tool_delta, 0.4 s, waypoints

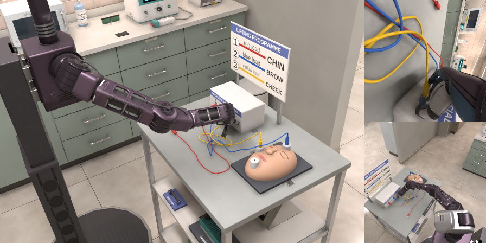R 144 899 1259, 63 66 41, -65 16 74, 14, tips 14 21 90, 14 58 91, 5 37 62, -8 34 56, -18 33 49. Base. Camera 938, -4 57 82, 100 8 0

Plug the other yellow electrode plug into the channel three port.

R506503489518514517500t500500500i500500500m500500500r500500500l500500500 B500500500
